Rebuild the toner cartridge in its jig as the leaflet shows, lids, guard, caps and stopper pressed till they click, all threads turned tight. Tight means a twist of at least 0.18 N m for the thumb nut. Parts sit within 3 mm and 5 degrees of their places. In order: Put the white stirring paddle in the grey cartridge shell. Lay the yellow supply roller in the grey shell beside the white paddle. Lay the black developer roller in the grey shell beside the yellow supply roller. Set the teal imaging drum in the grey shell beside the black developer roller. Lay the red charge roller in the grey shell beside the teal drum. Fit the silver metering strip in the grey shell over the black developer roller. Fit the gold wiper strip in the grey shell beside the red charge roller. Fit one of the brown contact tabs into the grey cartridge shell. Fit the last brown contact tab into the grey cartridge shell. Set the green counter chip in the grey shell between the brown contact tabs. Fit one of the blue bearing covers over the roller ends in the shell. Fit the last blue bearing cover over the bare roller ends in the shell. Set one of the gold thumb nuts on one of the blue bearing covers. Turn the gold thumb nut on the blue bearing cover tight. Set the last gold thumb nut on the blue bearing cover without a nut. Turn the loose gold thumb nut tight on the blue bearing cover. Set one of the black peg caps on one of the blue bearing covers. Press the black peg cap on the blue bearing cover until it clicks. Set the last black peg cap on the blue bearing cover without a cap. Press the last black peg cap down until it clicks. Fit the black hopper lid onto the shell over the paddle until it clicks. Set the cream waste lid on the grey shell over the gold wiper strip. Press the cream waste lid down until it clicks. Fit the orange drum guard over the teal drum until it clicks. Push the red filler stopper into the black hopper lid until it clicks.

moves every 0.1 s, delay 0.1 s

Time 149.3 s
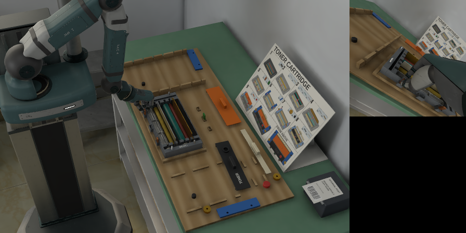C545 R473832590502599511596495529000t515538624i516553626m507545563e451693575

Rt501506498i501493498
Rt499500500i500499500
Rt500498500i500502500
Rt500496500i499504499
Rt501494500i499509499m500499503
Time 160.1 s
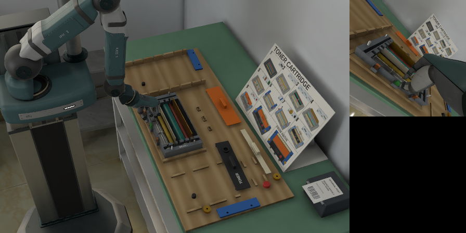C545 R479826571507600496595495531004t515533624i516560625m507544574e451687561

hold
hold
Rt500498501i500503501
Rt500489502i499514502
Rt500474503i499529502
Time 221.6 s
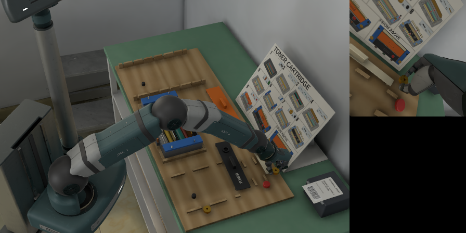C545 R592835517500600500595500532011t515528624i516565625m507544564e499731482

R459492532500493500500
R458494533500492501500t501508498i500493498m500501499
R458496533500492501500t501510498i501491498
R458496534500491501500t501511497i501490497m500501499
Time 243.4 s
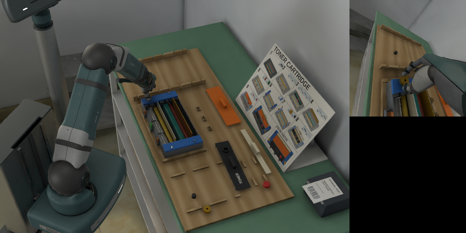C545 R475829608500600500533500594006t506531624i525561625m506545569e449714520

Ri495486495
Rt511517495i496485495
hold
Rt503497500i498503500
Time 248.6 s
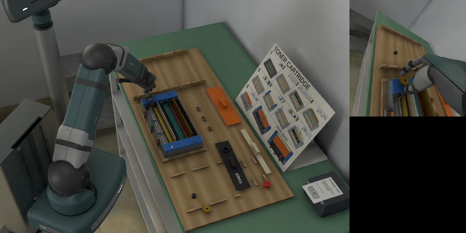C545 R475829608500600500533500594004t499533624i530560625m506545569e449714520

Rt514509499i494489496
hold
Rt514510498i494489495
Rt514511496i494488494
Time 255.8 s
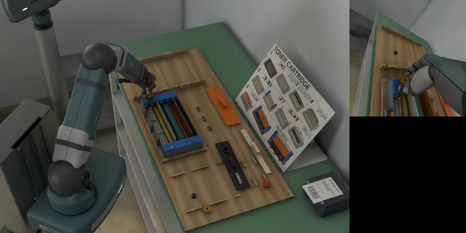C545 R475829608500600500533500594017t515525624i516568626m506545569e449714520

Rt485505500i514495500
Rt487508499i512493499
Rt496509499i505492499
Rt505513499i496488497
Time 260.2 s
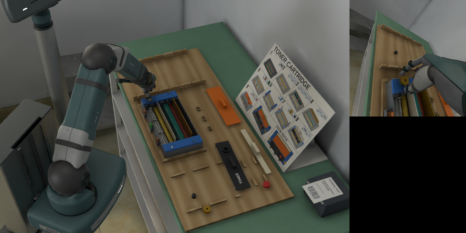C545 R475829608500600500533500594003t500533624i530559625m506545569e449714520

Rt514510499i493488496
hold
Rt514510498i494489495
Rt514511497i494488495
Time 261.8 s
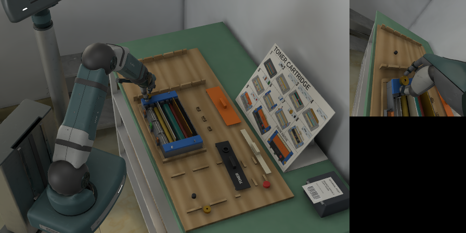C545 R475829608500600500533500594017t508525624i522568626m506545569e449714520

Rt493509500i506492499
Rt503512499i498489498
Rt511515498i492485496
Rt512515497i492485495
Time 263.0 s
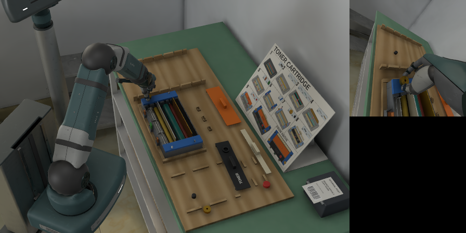C545 R475829608500600500533500594009t509529624i519563626m506545569e449714520

Ri499484495
Rt502497500i498503500
Rt500495500i499505500
Rt498495500i502505500
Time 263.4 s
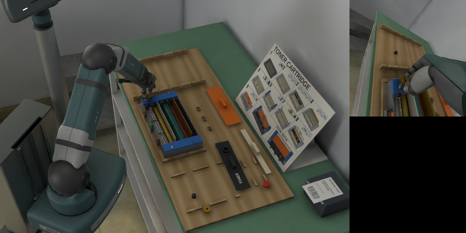C545 R475829608500600500533500594013t515527624i515566626m506545569e449714520

Rt493498500i507502500
Rt487502500i512497500
Rt485507500i514493500
Rt490508500i509492500
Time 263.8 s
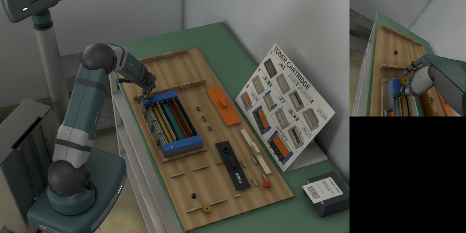C545 R475829608500600500533500594017t508525624i522568626m506545569e449714520

Rt499511499i501490498
Rt509514498i494486496
Rt513516498i492484495
Rt514510499i493488496
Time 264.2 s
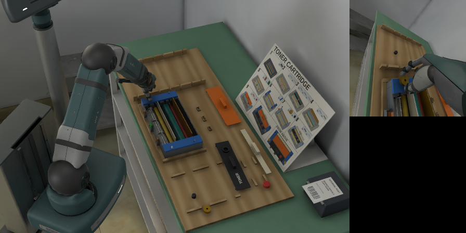C545 R475829608500600500533500594002t501535624i529558625m506545569e449714520

hold
Rt513510498i493489495
Rt514511497i493488495
Rt514512496i493488494
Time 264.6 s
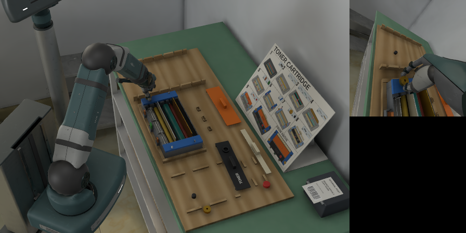C545 R475829608500600500533500594005t504532625i526560626m506545569e449714520

Rt514514495i494487494
Rt513515494i495486494
Rt512517494
Ri499484495
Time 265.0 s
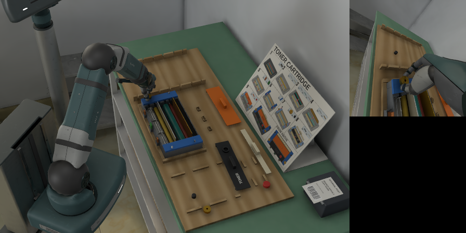C545 R475829608500600500533500594010t512529624i518563625m506545569e449714520

Rt502499500i498502500
Rt501495500i499505500
Rt499495500
Rt495497500i504502500
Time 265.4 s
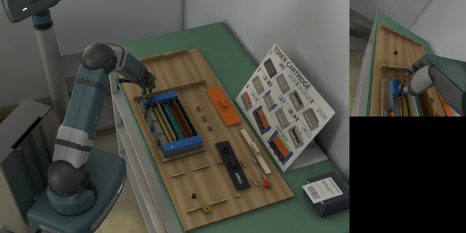C545 R475829608500600500533500594013t515527624i515566626m506545569e449714520

Rt489501500i510499500
Rt486505500i514495500
Rt487508500i512493500
Rt495509499i504492499
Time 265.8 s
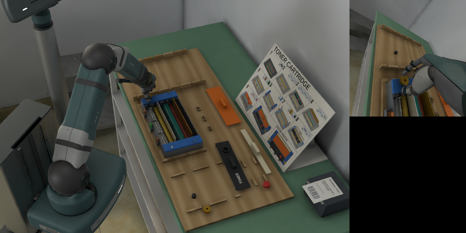C545 R475829608500600500533500594013t502527624i528565626m506545569e449714520

Rt505513499i496488497
Rt512516498i492484495
Rt514510499i493488496
hold
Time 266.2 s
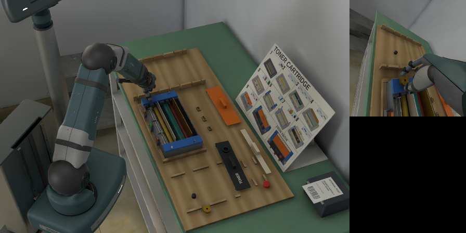C545 R475829608500600500533500594001t501535624i528558625m506545569e449714520

Rt513510498
Rt513511497i494488495
Rt514512496
Rt514513495i494487494
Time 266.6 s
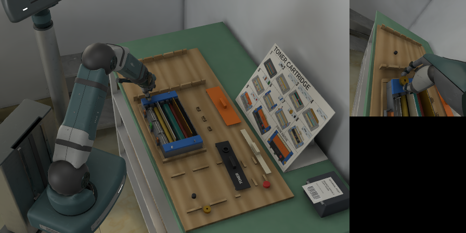C545 R475829608500600500533500594005t504532624i525560626m506545569e449714520

Rt514514495i495486494
Rt513516495i495486495
hold
Rt504499500i496501500
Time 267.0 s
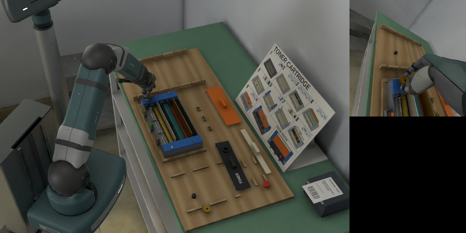C545 R475829608500600500533500594010t512529624i517563626m506545569e449714520

Rt502497500i499503500
Rt501495500i500505500
Rt498496500i503503500
Rt492499500i508501500
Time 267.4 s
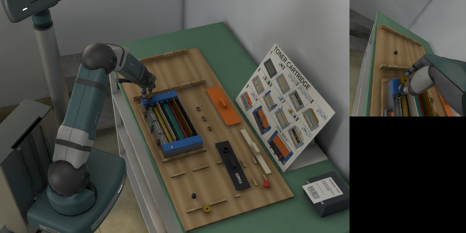C545 R475829608500600500533500594016t515525624i516568626m506545569e449714520

R500500500t486504500i512496500
Rt485507499i513493499
Rt492508499i508492499
Rt502511499i500490498
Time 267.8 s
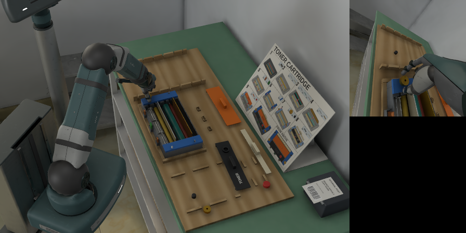C545 R475829608500600500533500594012t502527624i528565626m506545569e449714520

Rt510515499i493486497
Rt512515498i492485495
Rt513510499i493489496
Rt513510498
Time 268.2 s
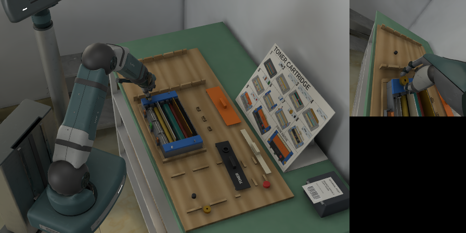C545 R475829608500600500533500594001t502535624i528558625m506545569e449714520

Rt514510498i494489495
Rt514511497i494488495
Rt514513496i494488495
Rt514514495i494487494
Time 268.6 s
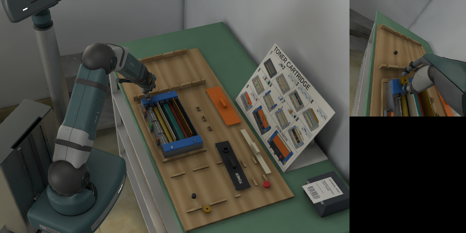C545 R475829608500600500533500594006t505531624i525561626m506545569e449714520

Ri495486494
Rt512516494i496485494
Ri498484495
Rt503498500i498502500
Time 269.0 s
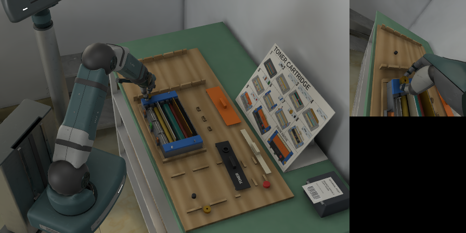C545 R475829608500600500533500594010t513529624i517564625m506545569e449714520

Rt501495500i499505500
Rt499495500i501505500
Rt494497500i505502500
Rt488502500i511498500
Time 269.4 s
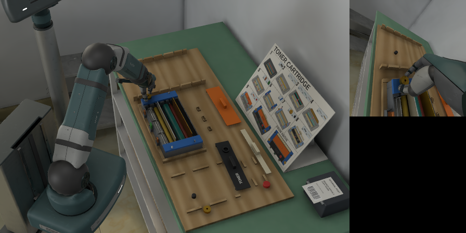C545 R475829608500600500533500594017t515524624i516568626m506545569e449714520

Rt485506500i514494500
Rt489508500i511492500
Rt497510500i503491499
Rt507513499i495487497
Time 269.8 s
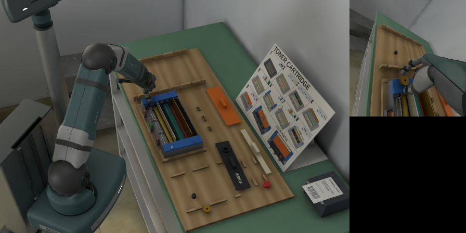C545 R475829608500600500533500594008t499530624i531562626m506545569e449714520

Rt512516498i491484495
Rt514510499i493488496
Rt513510498
Rt513510497i494489495
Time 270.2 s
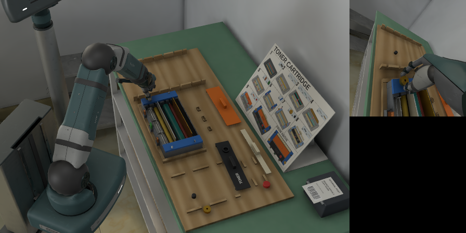C545 R475829608500600500533500594002t502534625i528558626m506545569e449714520

Rt513511497i493488495
Rt514512496i493488494
Rt514514495i494487494
Rt513515495
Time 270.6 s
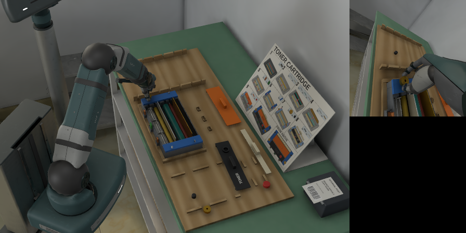C545 R475829608500600500533500594008t507530624i522562626m506545569e449714520

Rt512517494i497485494
Ri498484495
Rt503499500i497501500
Rt501496500i499504500
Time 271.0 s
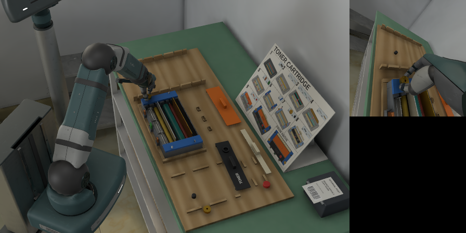C545 R475829608500600500533500594011t515529624i516564626m506545569e449714520

Rt500495500i500505500
Rt496497500i503503500
Rt490500500i509500500
Rt485505500i513495500
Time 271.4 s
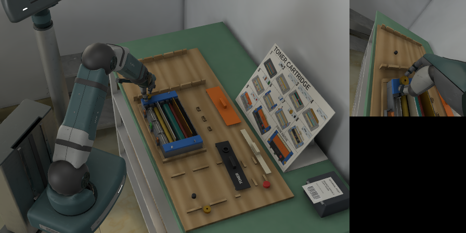C545 R475829608500600500533500594017t513524624i517569626m506545569e449714520

Rt486507500i513493500
Rt494509499i506492499
Rt504512499i498489498
Rt511515498i492485496
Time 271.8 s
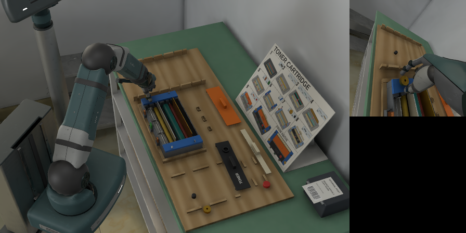C545 R475829608500600500533500594008t498530624i531562626m506545569e449714520

Rt512515498i492485495
Rt513510499i494488496
Rt514510498i495489495
Ri494489495
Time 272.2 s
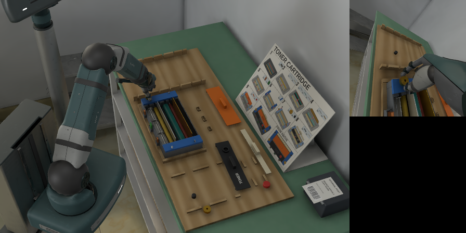C545 R475829608500600500533500594002t502534625i528558626m506545569e449714520

Rt514511496i493488494
Rt514513495i493487494
Rt514514495
Rt513516495i496486495
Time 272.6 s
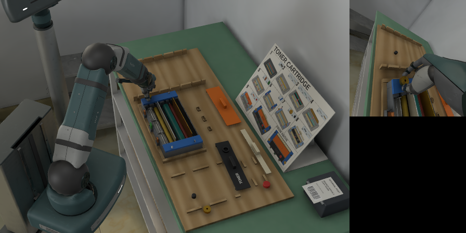C545 R475829608500600500533500594008t506530624i522562626m506545569e449714520

Ri497485495
R500500499
Rt502497500i497503500
Rt501495500i499505500
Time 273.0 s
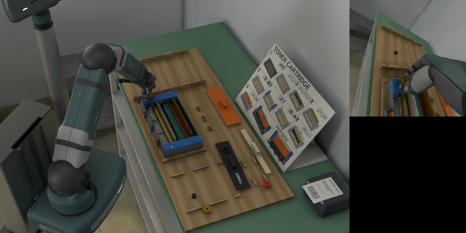C545 R475829608500600500533500594010t515529625i516564626m506545569e449714520

Rt498495500i501505500
Rt493498500i507502500
Rt487502500i512497500
Rt486507500i514493500
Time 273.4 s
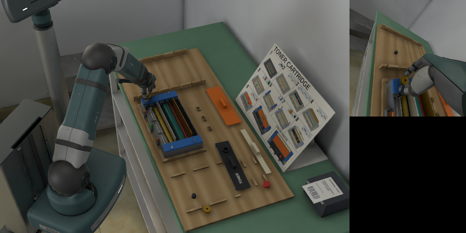C545 R475829608500600500533500594017t510524625i520569626m506545569e449714520

Rt490508499i509492499
Rt499511499i501490498
Rt508514499i494487497
Rt513516498i492485495
